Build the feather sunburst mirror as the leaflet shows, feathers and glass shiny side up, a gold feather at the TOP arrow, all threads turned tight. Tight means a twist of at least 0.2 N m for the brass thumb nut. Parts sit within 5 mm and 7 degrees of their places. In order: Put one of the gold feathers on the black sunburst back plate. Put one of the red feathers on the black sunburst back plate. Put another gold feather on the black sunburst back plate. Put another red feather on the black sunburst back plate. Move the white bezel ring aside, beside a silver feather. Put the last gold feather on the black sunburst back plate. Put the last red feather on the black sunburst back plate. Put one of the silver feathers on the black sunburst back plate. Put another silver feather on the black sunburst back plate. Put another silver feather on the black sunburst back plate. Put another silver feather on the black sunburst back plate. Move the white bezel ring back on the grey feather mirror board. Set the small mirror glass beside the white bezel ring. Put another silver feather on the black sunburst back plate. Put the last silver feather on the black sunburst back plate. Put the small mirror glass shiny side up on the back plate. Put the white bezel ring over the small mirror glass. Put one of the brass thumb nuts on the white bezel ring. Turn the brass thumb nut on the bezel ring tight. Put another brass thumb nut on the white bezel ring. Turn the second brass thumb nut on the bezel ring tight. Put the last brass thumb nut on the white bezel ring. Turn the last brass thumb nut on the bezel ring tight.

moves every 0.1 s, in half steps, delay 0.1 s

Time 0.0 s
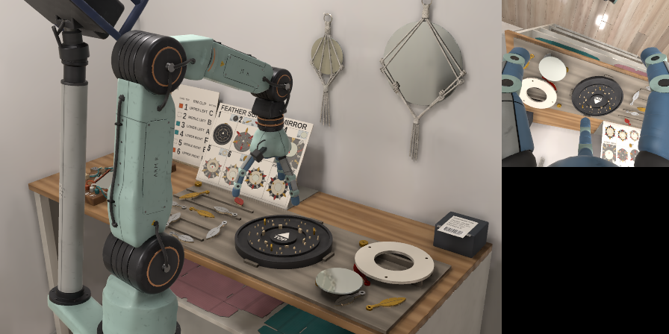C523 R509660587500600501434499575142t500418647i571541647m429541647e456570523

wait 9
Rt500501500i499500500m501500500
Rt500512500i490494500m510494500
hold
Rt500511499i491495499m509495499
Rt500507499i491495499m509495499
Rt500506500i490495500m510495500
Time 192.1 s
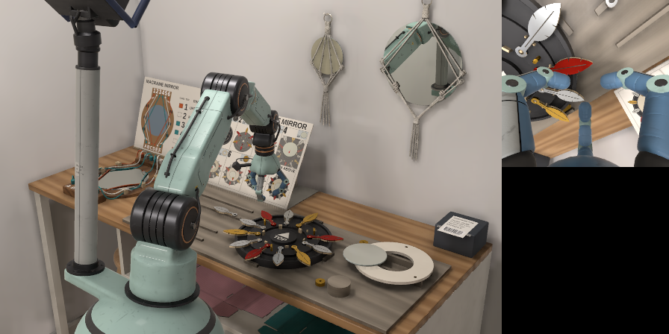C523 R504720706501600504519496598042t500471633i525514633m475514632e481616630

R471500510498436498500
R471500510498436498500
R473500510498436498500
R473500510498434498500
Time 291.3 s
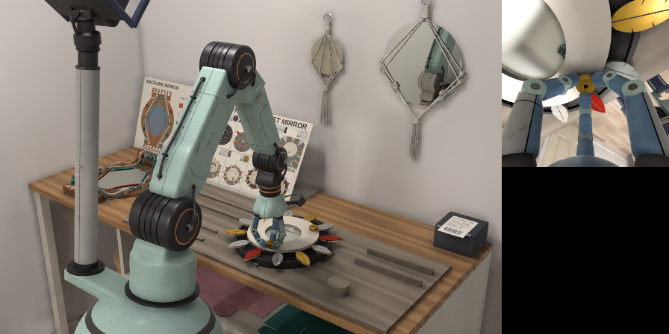C523 R509728646500600500466500406021t500482647i516509647m484509646e486592605

Rm508495496
R500496500
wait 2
R502498500500494500500t500505498i492496496m506496497
R502500500500482500500t500502499i497499499m502499499
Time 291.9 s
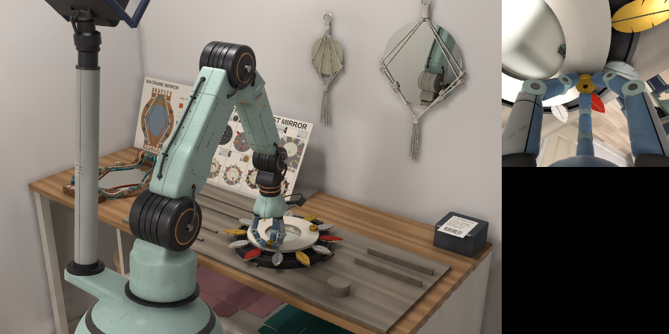C523 R509728646500600500468500405021t500482647i516510647m483509647e486592605

R500500500500450500500t500499500i501500500m499501500
R500498500500416500500t500497500i504501500m498502500
R500498500500400500500t500496500i505501500m498502500
R500500500500398500500
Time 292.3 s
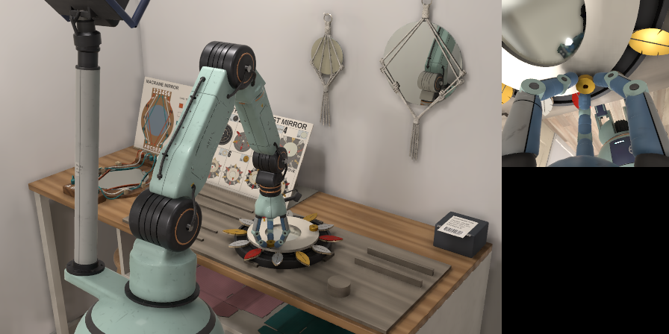C523 R509727646500600500523500403027t500479647i518511647m481510647e486591605

R500502500500398500500
R500500500500396500500t500499500m499501500
R500500498500398500500
R500500498500398500500
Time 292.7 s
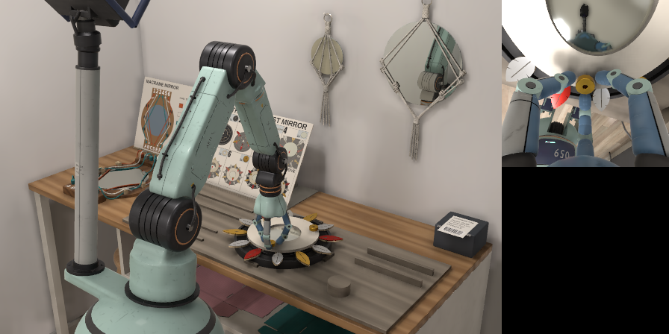C523 R509728646500600501584500446031t500477647i520512647m480511647e486591605

R500500500500398500500
R500500502500398500500
R500500502498398500500
R500500500498396500500
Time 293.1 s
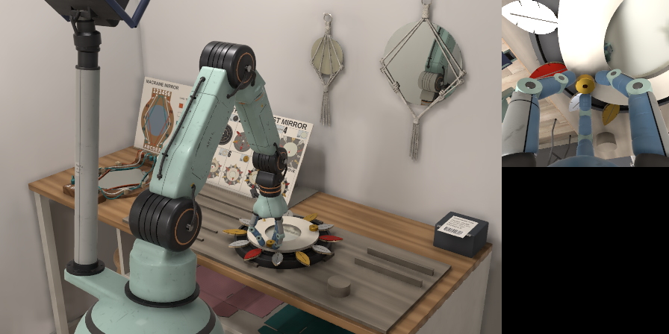C523 R509728646500600500598500522031t500477647i520512647m479512647e486592605

R500500500500398500500
R500500500500400500500
R500500500500398500500
R500500500500398500500
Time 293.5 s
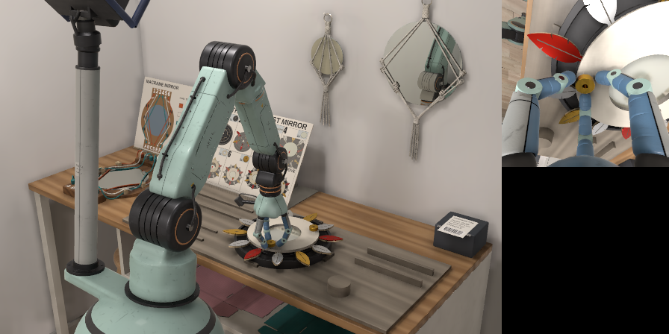C523 R509728646500600501554499584031t500477647i520512647m479512647e486592605

R502500500500396500500
R502500500500396500500
R500500500498398500500
R498500500498398500500
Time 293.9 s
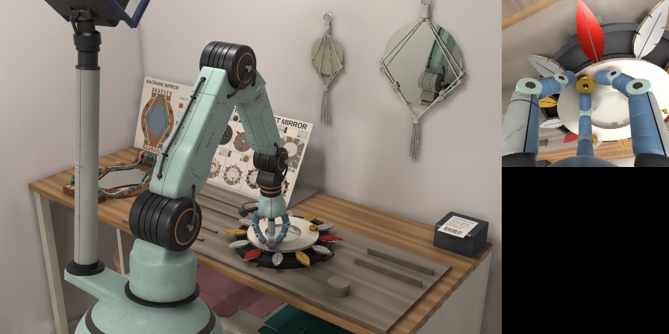C523 R510728646500600500479500598031t500477647i520512647m479512647e486592605

R500500500500398500500
R500500500500398500500
R500500500500398500500
R500500500500398500500
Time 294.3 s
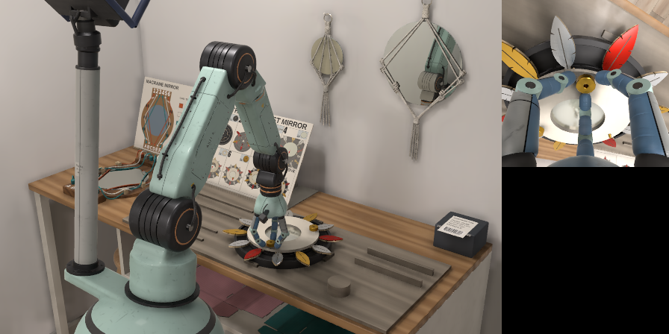C523 R510728646500600500416500554031t500477647i520512647m479512647e486592605

R500500498500400500500
R500500498500398500500
R500500500500398500500
R500500500500396500500
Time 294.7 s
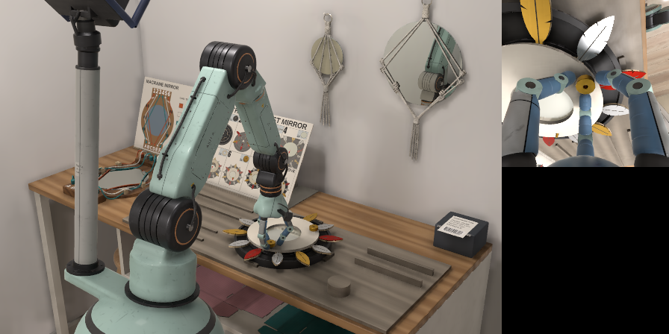C523 R510728646500600500402500479031t500477647i520512647m479512647e486592605

R500500500500398500500
R500500500500406500500
R500500500500442500500
hold
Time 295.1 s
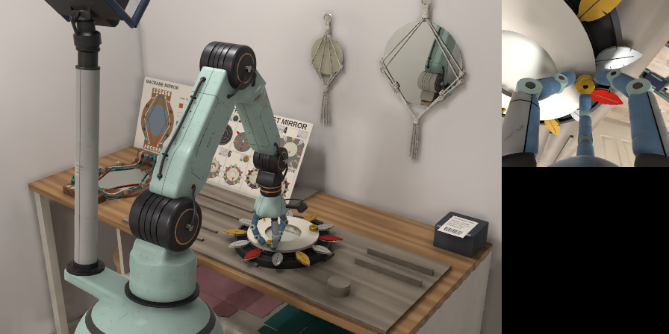C523 R510728646500600500434500425031t500477647i520512647m479512647e486592605

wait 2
R500500500500500500500
Rt500505500i495497500m505497500
R500500500500504500500
R500500500500508500500t500505500i495497500m505497500
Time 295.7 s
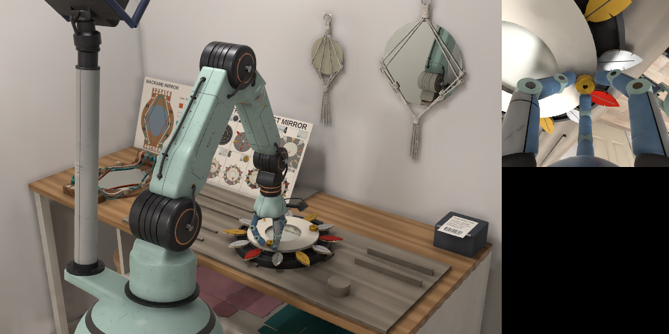C523 R509728646500600500435500424027t500479647i519511647m481511647e486592605

R500500500500518500500t500505500i495497500m501500500
R500500500500532500500t500503499i495497498m505497498
R500500500500562500500t500506497i491495495m510494495
R500500500500592500500t500508495i488494493m512491493
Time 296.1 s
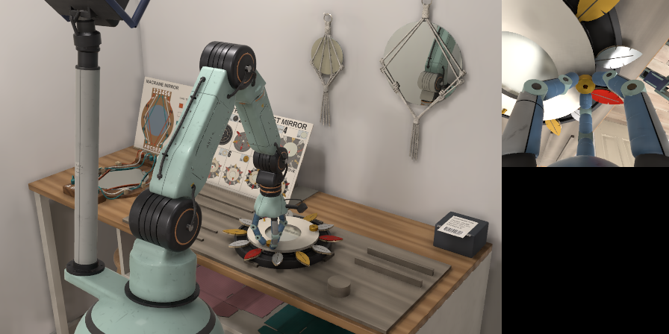C523 R509728646500600500420500439022t500481647i517509648m483511647e486592605

R500500500500606500500t500507496i490495494m510492494
R500500500500610500500t500508496i489495494m510492494
R500498502500608500500t500509496i488494494m511491494
R502498500500608500500i487494494m512491494
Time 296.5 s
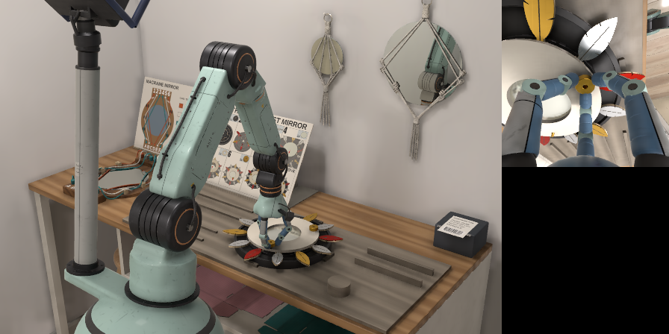C523 R509728646499600500401499515021t500482646i516509646m484510647e486592605

R502498500500606500500
R500498500500608500500t500509496
R500498500500608500500
R502498500500608500500
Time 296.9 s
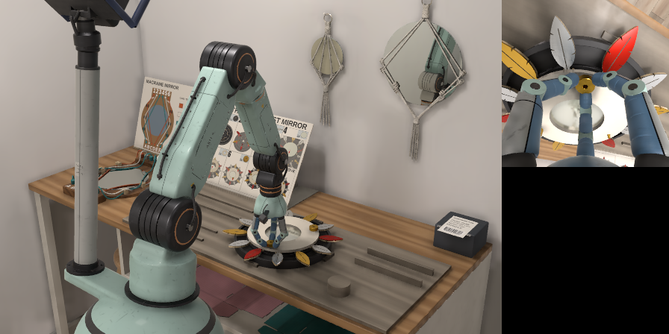C523 R509728646500600501443499582021t500482646i516509647m484510647e486592605

R502498500500608500500
R502498500500610500500
R500498500500610500500
R500498500500608500500i487494493m511490493
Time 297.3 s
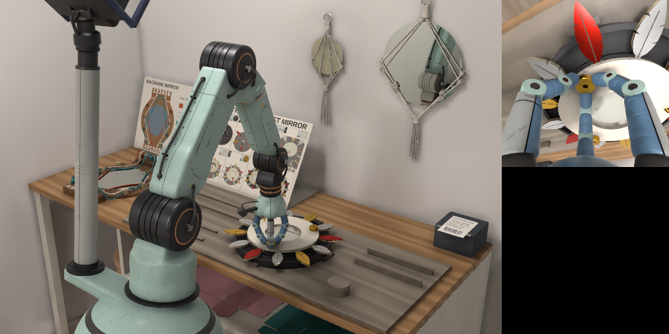C523 R509728646500600501522500598021t500482646i516509647m484510647e486592605

R500498500500608500500
R500498500500608500500
R502498500500606500500
R500498500500606500500
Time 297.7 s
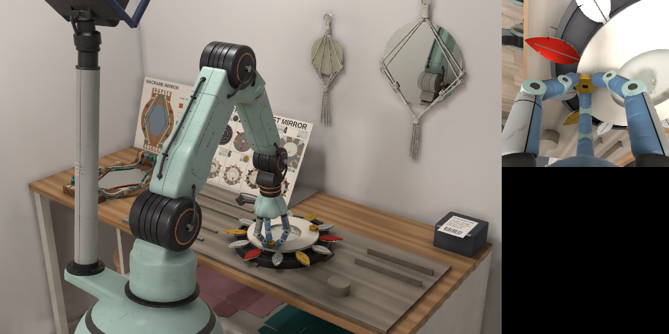C523 R509728646500600500587500550021t500482646i516509646m484509647e486592605

R500498498500608500500
R500498498500608500500
R500498500500608500500
R500498500500608500500
